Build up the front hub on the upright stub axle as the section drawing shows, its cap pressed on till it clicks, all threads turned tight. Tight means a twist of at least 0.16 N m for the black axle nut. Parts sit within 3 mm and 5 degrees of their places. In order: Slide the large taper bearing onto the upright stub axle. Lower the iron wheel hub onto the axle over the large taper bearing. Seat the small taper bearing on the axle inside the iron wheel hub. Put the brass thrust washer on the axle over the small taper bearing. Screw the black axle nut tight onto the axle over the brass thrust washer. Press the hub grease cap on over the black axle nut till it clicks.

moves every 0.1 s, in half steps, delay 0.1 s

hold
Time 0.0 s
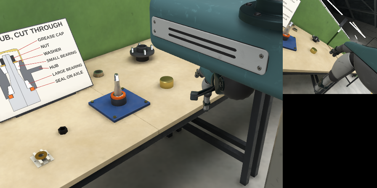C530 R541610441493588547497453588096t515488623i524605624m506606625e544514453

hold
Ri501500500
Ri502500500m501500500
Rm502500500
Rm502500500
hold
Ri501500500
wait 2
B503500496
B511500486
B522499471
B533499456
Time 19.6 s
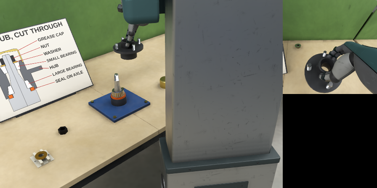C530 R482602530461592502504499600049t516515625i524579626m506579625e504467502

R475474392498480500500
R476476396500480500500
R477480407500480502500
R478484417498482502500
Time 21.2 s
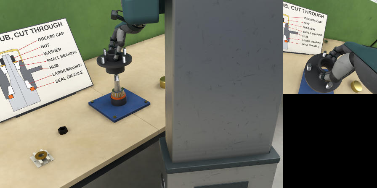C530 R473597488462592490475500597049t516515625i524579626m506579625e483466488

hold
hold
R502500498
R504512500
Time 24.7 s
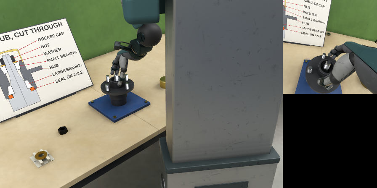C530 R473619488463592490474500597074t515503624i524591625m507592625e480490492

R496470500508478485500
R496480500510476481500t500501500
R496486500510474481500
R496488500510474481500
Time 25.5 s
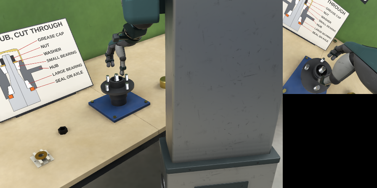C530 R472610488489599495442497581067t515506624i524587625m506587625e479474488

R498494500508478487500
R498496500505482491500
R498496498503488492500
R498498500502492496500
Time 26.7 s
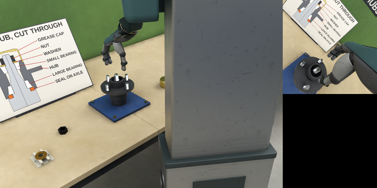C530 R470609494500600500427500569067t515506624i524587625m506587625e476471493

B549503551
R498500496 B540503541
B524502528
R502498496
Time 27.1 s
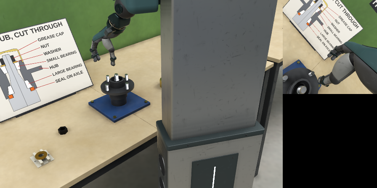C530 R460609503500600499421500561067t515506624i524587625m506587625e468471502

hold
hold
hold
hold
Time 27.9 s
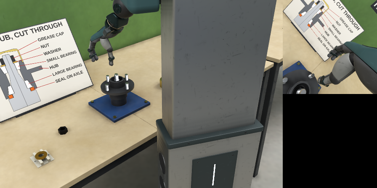C530 R459609503500600500420500560067t515506624i524587625m506587625e466471502

B500500499
B497500494
B493500485
B488500472
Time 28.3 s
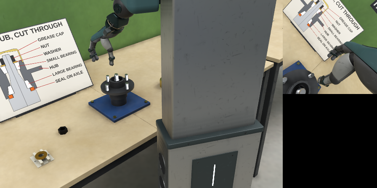C530 R460609503500600500421500561067t515506624i524587625m506587625e466471502

B483501461
R502500500 B478501450
B474501442
B471502434
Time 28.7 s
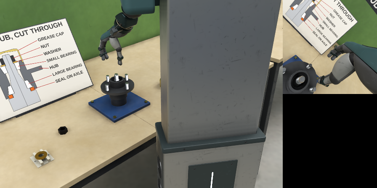C530 R469609504500600500429500570067t515506624i524587625m506587625e474471503

B468502427
R502500500 B465502422
B464503420
B463503416
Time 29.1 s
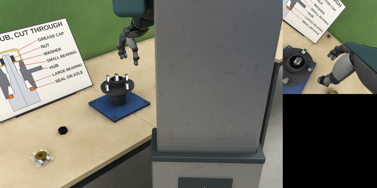C530 R489609503500600500448500585067t515506624i524587625m506587625e495471500

B464503418
B465503422
B467503425
B469502431
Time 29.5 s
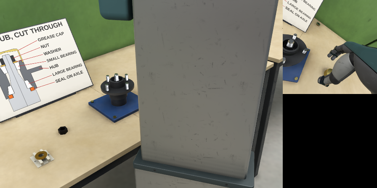C530 R507609497500600500469500595067t515506624i524587625m506587625e512471493

B472502438
B476502446
B481501455
R500500502 B485501467
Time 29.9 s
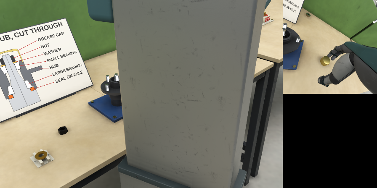C530 R517609491500600500483500599067t515506624i524587625m506587625e521471487

B490501477
B495501488
R500500500 B505501494
B517500492
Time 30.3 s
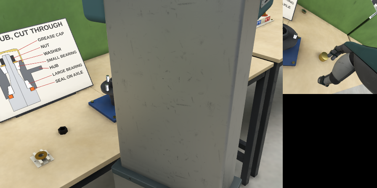C530 R520609489500600500488500599067t515506624i524587625m506587625e525471484

B531500483
B543499474
B554499470
B561498467
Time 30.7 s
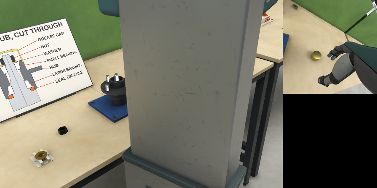C530 R535609502500600500494500600067t515506624i524587625m507587625e539471497

B565498466
B565498466
B563498469
B557498471
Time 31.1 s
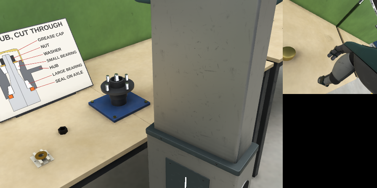C530 R560609523500600500502500600067t515506624i524587625m507587625e564471517

B549498475
B537499482
B523499489
B509499496
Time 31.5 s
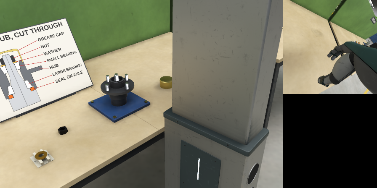C530 R576609534499600500508500600067t515506624i524587625m507587625e578471527

B503499505
B503499516
B507499526
R502500502 B510500535
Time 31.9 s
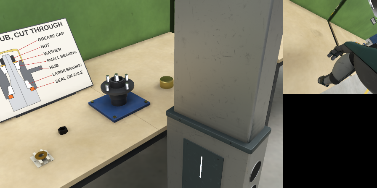C530 R575609536500600500505500600067t515506624i524587625m507587625e578471530

R500500502 B513500543
B515500551
R498500500 B518500558
B520501566
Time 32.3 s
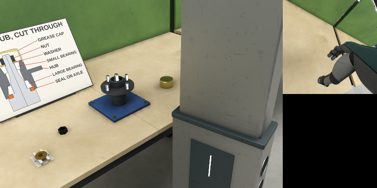C530 R566609540500600500494500600067t515506624i524587625m507587625e572471534

B522501573
B523501578
B524501581
B525502585
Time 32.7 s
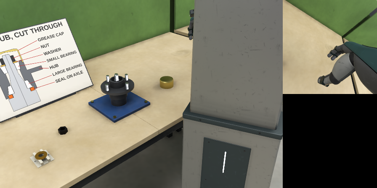C530 R548609546500600500470500596067t515506624i524587625m507587625e554471542

B526502588
R498500500 B526502589
B526502588
B526502588
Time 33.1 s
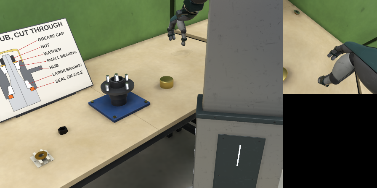C530 R531609548500600500451500587067t515506624i524587625m507587625e540471545

B525502585
B524502582
B523502576
B522502571
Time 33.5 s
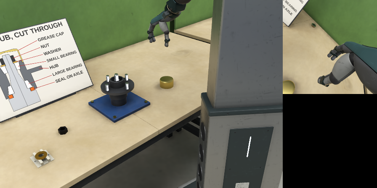C530 R512609545500600500431500573067t515506624i524587625m507587625e521471544

B519501564
R502500500 B517501556
B515501548
B513501541
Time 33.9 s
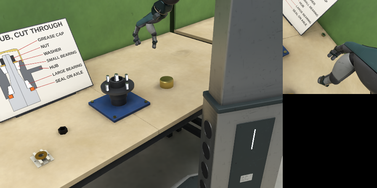C530 R498609540500600500420500560067t515506624i524587625m507587625e507471540

B510501531
B506501521
B503500512
R502498500
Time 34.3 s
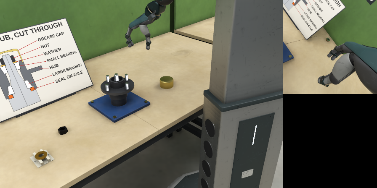C530 R492609537500600500415500552067t515506624i524587625m507587625e499471537

hold
hold
hold
hold
R479508510502496498500
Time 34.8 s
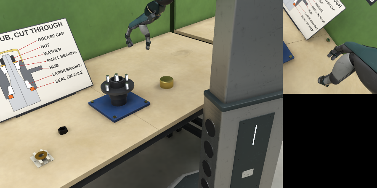C530 R492609537500600500415500552067t515506624i524587625m507587625e499471537

R455518523504492498500
R431526534508486497500
R419532538510484497500
R412534542510482497500
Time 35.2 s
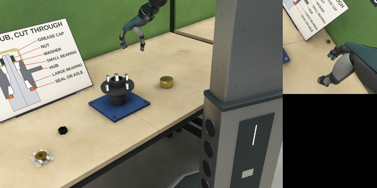C530 R482613542501600504411500546067t515506624i524587625m507587625e498474536

R410532542510482497500
R410532542510482497500
R412534542510484497500
R412534542510484497500
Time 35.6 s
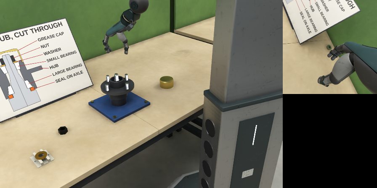C530 R466619550503599511407499536067t515506624i524587625m507587625e496479536

R412532542512484497500
R413532540512484497500
R413534540512484497500
R413534540512484497500
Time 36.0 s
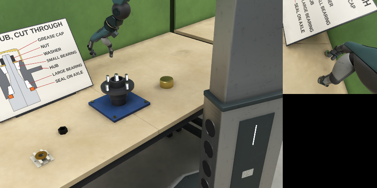C530 R448626559504598519403499525067t515506624i524587625m507587625e494489535

R415534540510486497500
R421530539510486499500
R429526534510488499500
R445522526508490499500
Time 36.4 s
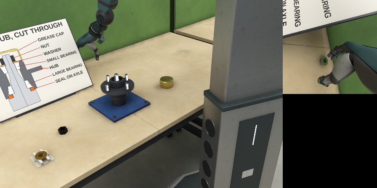C530 R431633568504596526401500514067t515506624i524587625m507587625e494503534

R460516517506494501500
R479508510504496500500
R492502503
hold
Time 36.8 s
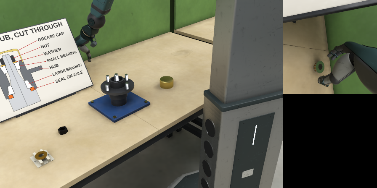C530 R422636572503595531400500509067t515506624i524587625m507587625e495514533

hold
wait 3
R500500502
hold
hold
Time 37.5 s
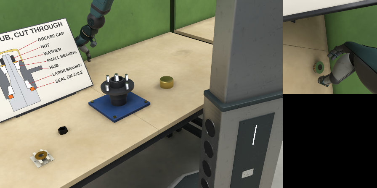C530 R421636572503595531400500509067t515506624i524587625m507587625e495514533

hold
R500512500t500506500i500495500m500495500
R500526500
R502536500t500506500i500495500m500495500
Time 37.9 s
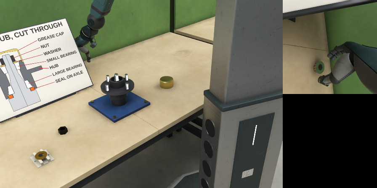C530 R421638572503595531400500509061t515508624i524585625m506585625e495515533

R502536500t500505500i500495500m500495500
R502528500t500505500i500495500m500495500
R500516500i500495500m500495500
Rt500504500i500495500m500495500
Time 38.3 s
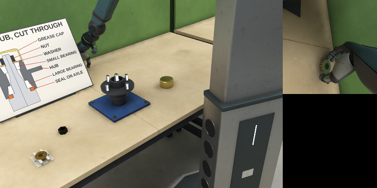C530 R421645572503595531400500509048t515515624i524578625m506578625e498525532

Rt500504500i500495500m500495500
R500500500t500504500i500495500m500495500
Rt500504500i500495500m500495500
Rt500504500i500495500m500495500
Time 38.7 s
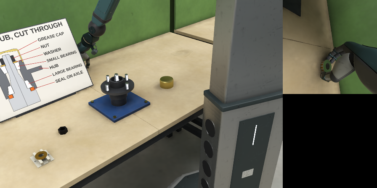C530 R421645572503595531400500509037t515520624i524572625m506572625e498525531

Ri500495500m500495500
Rt500499500i500495500m500501500
Rt500502500i500499500m500499500
Rt501508499i499498499m500496499
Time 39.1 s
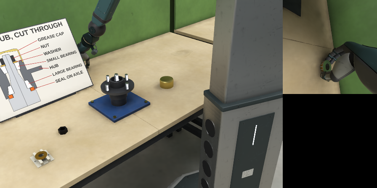C530 R421645572503595531400500509035t515519624i524568626m506570626e498525531

Rt501511498i499498499m500495498
Rt501508498
Rt500509498i500496499
Rt500508499
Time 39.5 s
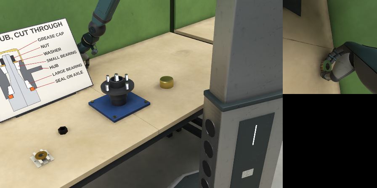C530 R421645572503595531400500509033t516521624i524569625m506570625e498525531

R500494500t500509499
R502484500
R513472494m500495499
R534464486
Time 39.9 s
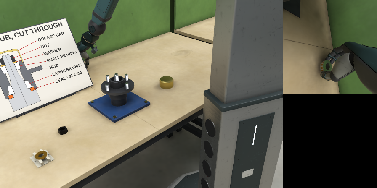C530 R422642572503595531400500509032t515521624i524568625m507570625e497520532

R555458474t500510498i499496499
R575456465t500512498i499495499m500494498
R582456454
R578456441498498500500t501513498i499493499m499493498
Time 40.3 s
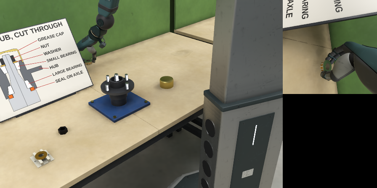C530 R434635566502595531400500509032t515522624i524568625m507569625e494506534

R569456430500494498500
R562456421500490498500
R555458416500488498500
R551458412498488498500
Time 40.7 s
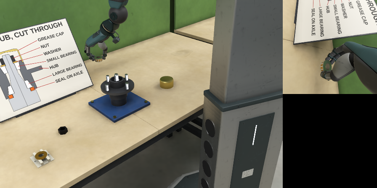C530 R447625552501595531400500504032t515522624i524568626m506569625e492490531

R547460411498486498500
R545460409500484500500
R546462407500482500500
R544462407500482500500
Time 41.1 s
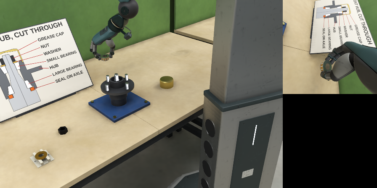C530 R457617533498595531400500493032t515522624i524568626m506569625e490479523

R542466406498480500500
R538472402498478498500
R537478398500476498500
R531484395500472500500
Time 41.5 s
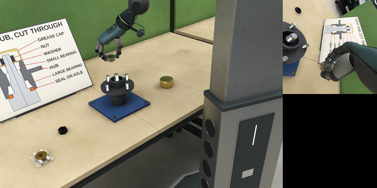C530 R466610511493595530403500476032t515522624i524568626m506569625e488471507

R526490398500472500500
R521496406500474500500
R516500421498478500500
R512504437498484500500
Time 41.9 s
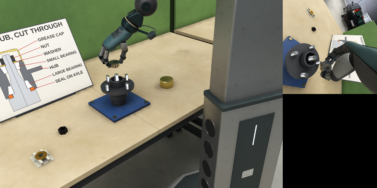C530 R471609495488595529408500460032t515522624i524568626m506569625e488470496

R507502459498490500500
R502502480500494500500t500513497
R501500494
hold
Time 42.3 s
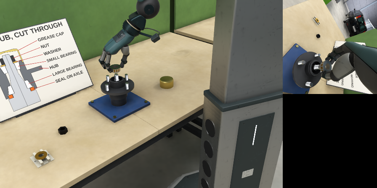C530 R472609488486595528411500454031t515522624i524568626m506569625e488471488

hold
R500504500496504498500
R498510500495508495500
R500518500
R500522500498502498500
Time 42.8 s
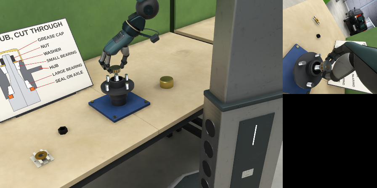C530 R472610487488596526410501457031t515522624i524568626m506569625e487471488

R500524500
R500522500
R502520500
R500516500
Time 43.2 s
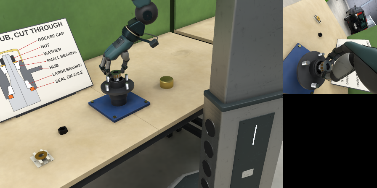C530 R472615487489596526409502458031t515522624i524568626m506569625e486476488

R500510500
hold
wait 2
Rt500507499i500497499m500497499
Rt501500500i500499500m500499500
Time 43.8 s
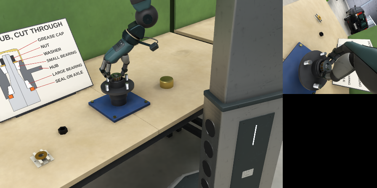C530 R472617487489596526409501458031t515522624i524568626m506569625e486479488

R500498500t500498500i500502500m500502500
R500496500t500496500i500504500m500504500
R502496500498504500500t500494500i500510500m500508500
R502496502494510499500
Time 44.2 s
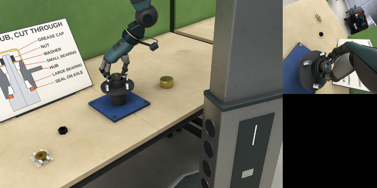C530 R472617487489596526409501458038t515518624i524571626m506572625e486478488

R500496502490516499500t500499500i500505500
R500496502486518496500i500501500m501501500
R500496502484522496500
R500494504482524496500
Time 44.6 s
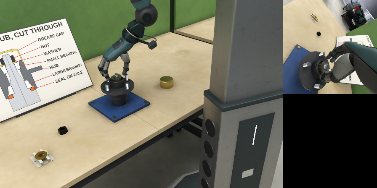C530 R472616487493598520406500466047t515516624i524578626m506578626e486477489

R500494504482526496500
R500494504482526498500
R502496504484524498500
R502496504486520498500
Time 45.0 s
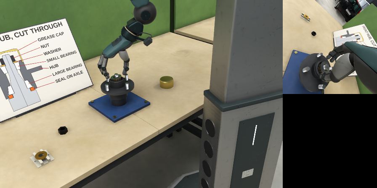C530 R472615488498600509401499484047t515516624i524578626m507578626e486476491

R500496502490516499500
R500496502492512499500
hold
hold
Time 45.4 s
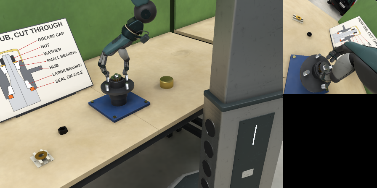C530 R472615488500600500400500497047t515516624i524578626m507578626e486475492

hold
R500502500t500512500i500487500m500488500
hold
Rt500512500i500487500m500487500
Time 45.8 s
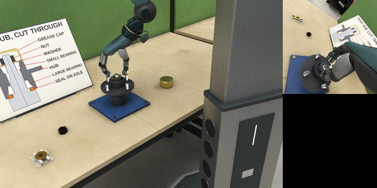C530 R472615488500600500400500497029t515524625i524568626m507569626e486475492

Rt500504500m500494500
R502502502t500504500
Rt500502499i499498499m500498499
R500504500t500502500i500500499m500499500
